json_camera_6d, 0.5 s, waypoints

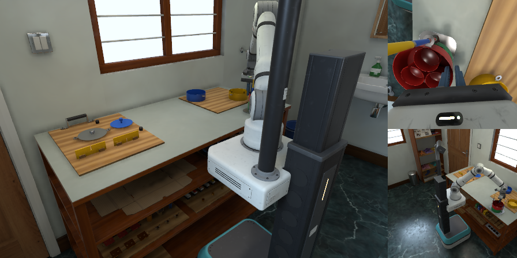R 339 -214 1460, 1 90 43, -86 -21 47, 12. Base. Camera 541, -1 -90 -43
{"arm": {"position": [0.339, -0.214, 1.460], "rotation": [-0.515, 0.377, -0.770, -0.857, -0.213, 0.469], "gripper": 0.012}, "base": [0.000, 0.000, 0.000]}

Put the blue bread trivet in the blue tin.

{"arm": {"position": [0.309, -0.250, 1.438], "rotation": [-0.500, 0.388, -0.774, -0.866, -0.211, 0.453], "gripper": 0.036}, "base": [0.000, 0.000, 0.000]}
